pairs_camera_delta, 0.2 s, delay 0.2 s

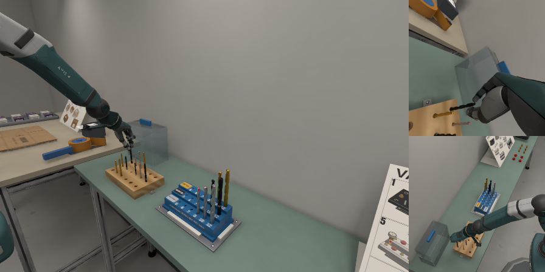R -333 46 879, 24 90 36, 8 -39 92, 7, tips 15 31 124, 16 62 126, 6 44 74. Base. Camera 460, 2 -94 -33

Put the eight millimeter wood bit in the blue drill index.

position x=-1 y=+8 z=+3 rotation rx=+0.0 ry=-0.2 rz=-0.1 grip=-1 thumb thumb_x=+0 thumb_y=+0 thumb_z=+0 index index_x=+0 index_y=+0 index_z=+0 middle middle_x=+0 middle_y=+0 middle_z=+0 | base forward=+0 left=+0 turn_left=+0.0
